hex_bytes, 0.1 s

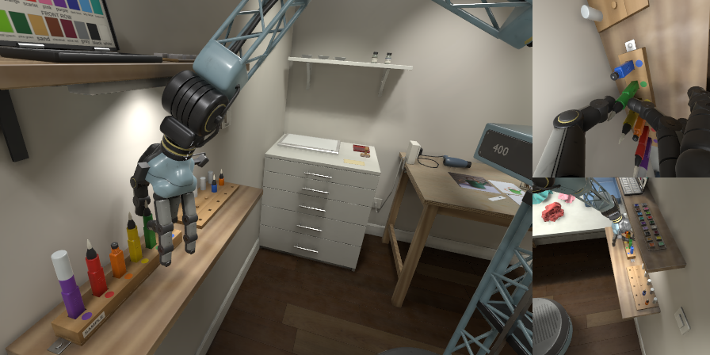R -231 328 499, -43 89 13, 71 43 -56, 18, tips 0 -21 175, 30 112 167, 0 20 177, -30 112 167. Base. Camera 443, 3 41 91, 100 -7 0

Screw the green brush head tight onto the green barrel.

8008008008047F99D5FB280080080080080080080082080C800800800800800800
